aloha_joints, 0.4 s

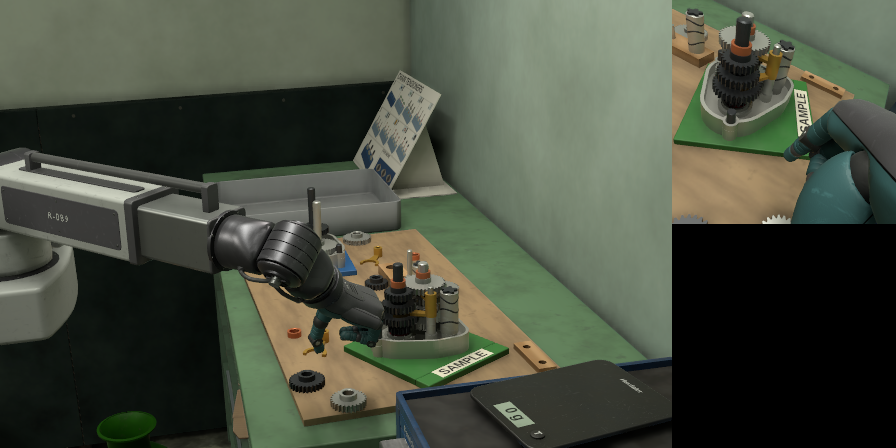R joints 46 89 112 41 -83 -49, 555 -319 103, -8 37 -92, 99 14 -3, 42, tips 15 5 122, 15 89 122, 6 36 86, -9 31 79, -18 32 70. Torso joints 680. Base. Camera 305 -1556 695, 18 93 -31, 98 -20 -4
[0.796, 1.548, 0.112, 0.710, -1.457, -0.854, 0.45, 0.015, 0.005, 0.122, 0.015, 0.089, 0.122, 0.006, 0.036, 0.086, -0.009, 0.031, 0.079, -0.018, 0.032, 0.070, 0.680, 0.000, 0.000, 0.000]

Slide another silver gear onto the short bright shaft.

[0.831, 1.543, 0.128, 0.699, -1.461, -0.862, 0.45, 0.015, 0.005, 0.122, 0.015, 0.089, 0.123, 0.006, 0.036, 0.086, -0.009, 0.031, 0.078, -0.018, 0.032, 0.070, 0.680, 0.000, 0.000, 0.000]
